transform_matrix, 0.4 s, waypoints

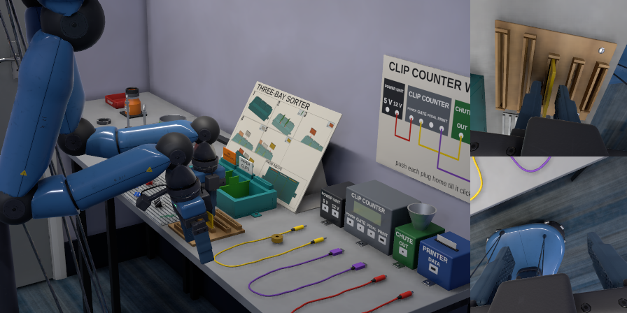R 303 -236 139, 21 0 -98, 0 -100 0, 94. L 429 99 52, 0 0 -100, -98 -19 0, 20. Base. Camera -109 -1547 851, 33 88 -35, 94 -35 0
right matrix: 0.978 0.001 0.207 0.303 0.002 -1.000 -0.001 -0.236 0.207 0.001 -0.978 0.139; gripper: 0.094
left matrix: 0.194 -0.981 0.000 0.429 -0.981 -0.194 0.000 0.099 0.000 0.000 -1.000 0.052; gripper: 0.020
base: 0.000 0.000 0.000

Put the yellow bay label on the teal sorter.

right matrix: 0.978 0.001 0.206 0.303 0.002 -1.000 -0.001 -0.236 0.206 0.001 -0.978 0.139
left matrix: 0.194 -0.981 0.000 0.429 -0.981 -0.194 0.000 0.100 0.000 0.000 -1.000 0.038
